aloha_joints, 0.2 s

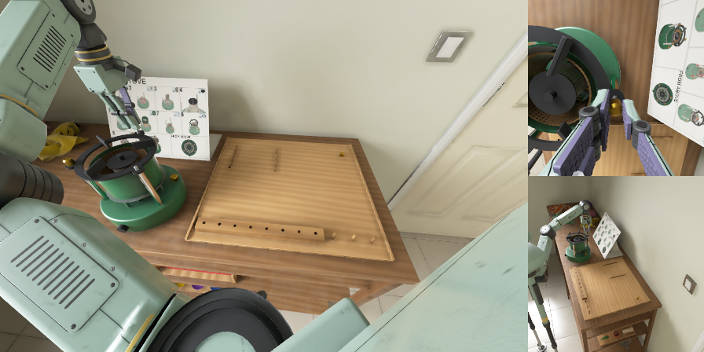R joints -40 111 73 61 79 112 97, 817 67 242, 3 0 -100, 83 -55 3, 15. Torso joints 605. Base. Head -28 46. Camera 227 -38 506, 61 -33 -72, -47 -88 0
[-0.693, 1.943, 1.283, 1.066, 1.373, 1.959, 1.688, 0.12, 0.605, 0.000, 0.000, 0.000, -0.488, 0.804]

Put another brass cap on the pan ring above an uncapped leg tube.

[-0.698, 1.935, 1.284, 1.080, 1.374, 1.952, 1.682, 0.07, 0.605, 0.000, 0.000, 0.000, -0.488, 0.803]
